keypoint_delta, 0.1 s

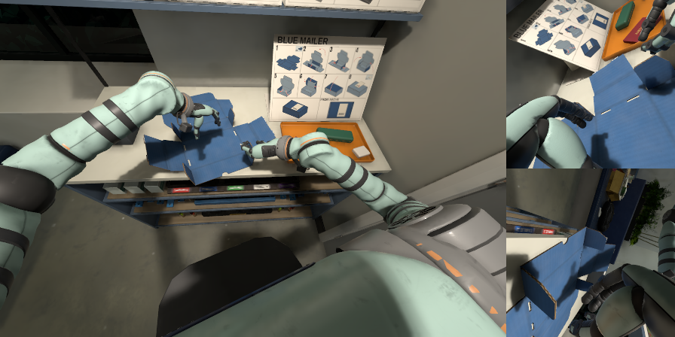R 24 427 343, -30 53 80, -93 3 -37, 22, tips 13 22 105, 18 57 105, 3 56 105. L -127 428 399, -1 100 -1, -66 -1 -76, 76, tips 12 5 104, 18 -84 105, 3 -83 105. Base. Camera 530, 5 86 51, 100 -6 0

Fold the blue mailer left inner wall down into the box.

R500505501495499498503499501t500500500i500500500m500500500 L504504503504500505498499498t500499500i500501500m500500500 B500500500
